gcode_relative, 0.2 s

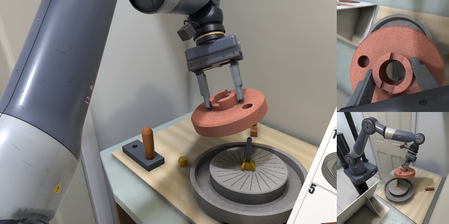R 540 155 198, -19 -51 -84, -60 74 -31, 58. Base. Camera 101 -286 486, 50 74 -45, 81 -59 -7

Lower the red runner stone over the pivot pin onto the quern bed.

G91 G1 X-3.9 Y-28.1 Z1.9 A3.1 B2.6 C-1.3 S46.3
